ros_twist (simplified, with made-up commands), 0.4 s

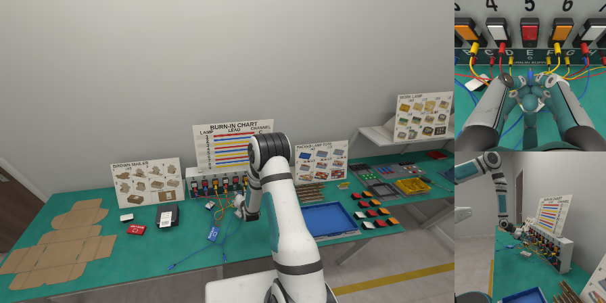R 608 5 148, 78 0 -63, -51 -59 -63, 15, tips 0 -17 147, 16 -5 147, 7 6 143, 12 -17 93, -7 -4 143. Base. Camera 26 174 1010, 76 -12 -64, -16 -99 0

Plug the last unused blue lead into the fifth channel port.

twist: {linear: {x: 0.151, y: 0.002, z: -0.100}, angular: {x: 0.00, y: 0.00, z: 0.00}}
gripper: {position: 0.011}
thumb: {thumb_x: 0.000, thumb_y: 0.000, thumb_z: 0.000}
index: {index_x: 0.000, index_y: 0.000, index_z: 0.000}
middle: {middle_x: 0.000, middle_y: 0.000, middle_z: 0.000}
ring: {ring_x: 0.000, ring_y: 0.000, ring_z: 0.000}
little: {little_x: 0.000, little_y: 0.000, little_z: 0.000}
cmd_vel: {linear: {x: 0.000, y: 0.000}, angular: {z: 0.000}}
